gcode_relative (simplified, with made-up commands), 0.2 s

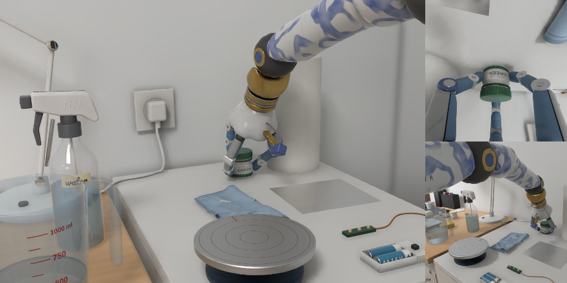R 831 91 32, 51 5 -86, 32 92 25, 49, tips 0 -33 147, 28 17 147, -28 16 147. Camera -17 459 308, 91 -33 -25, -35 -94 -3

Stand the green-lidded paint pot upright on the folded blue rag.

G91 G1 X0.0 Y0.0 Z0.0 A0.0 B0.0 C0.0 S46.5
M100 (thumb) 0.0 2.7 0.3
M100 (index) -1.8 -0.9 -0.6
M100 (middle) -1.1 1.5 0.1
